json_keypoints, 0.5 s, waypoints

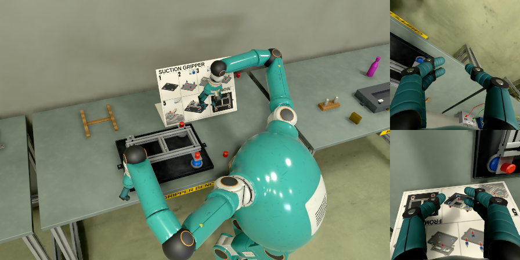R 450 -215 154, 14 -3 -99, 59 81 5, 35, tips 0 -27 146, 12 25 147, -12 26 147. L 381 417 198, 14 0 -99, 0 100 0, 38, tips 0 28 145, 12 -27 147, -12 -27 147. Base. Camera -143 887 1242, 36 -60 -72, -82 -56 6
{"right": {"points": [433.6, -210.8, 272.5, 434.1, -237.2, 152.3, 466.5, -192.8, 155.3], "thumb": [0.0, -26.6, 145.6], "index": [11.5, 25.3, 146.8], "middle": [-11.5, 25.6, 146.8]}, "left": {"points": [364.3, 417.3, 316.7, 381.2, 445.6, 197.8, 381.1, 387.7, 198.1], "thumb": [0.0, 28.1, 145.1], "index": [11.5, -27.0, 146.8], "middle": [-11.5, -26.9, 146.5]}, "base": [0.0, 0.0, 0.000]}

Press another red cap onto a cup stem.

{"right": {"points": [342.8, -375.7, 268.7, 358.8, -411.3, 151.9, 382.2, -361.9, 152.9], "thumb": [0.0, -26.5, 145.9], "index": [11.5, 25.1, 146.7], "middle": [-11.5, 25.7, 147.1]}, "left": {"points": [364.4, 417.0, 316.8, 381.2, 445.6, 197.9, 381.1, 387.7, 198.1], "thumb": [0.0, 28.2, 145.1], "index": [11.5, -27.1, 146.8], "middle": [-11.5, -27.0, 146.5]}, "base": [0.1, 0.2, 0.000]}
